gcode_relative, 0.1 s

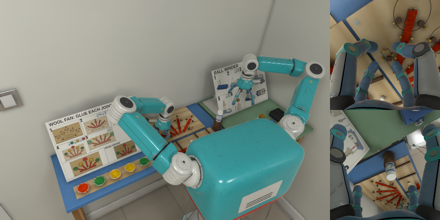R 378 -273 1019, -1 0 -100, -37 93 0, 126, tips 0 -73 123, 72 0 123, 0 72 123, -72 0 123. L 430 174 850, 4 8 -100, 92 38 7, 34, tips 0 24 123, 24 0 123, 0 -24 124, -24 0 123. Base. Camera -418 555 1834, 69 -32 -65, -41 -91 2

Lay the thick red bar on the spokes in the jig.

T2 G91 G1 X-22.4 Y3.2 Z0.7 A-0.9 B0.0 C4.6 S34.7
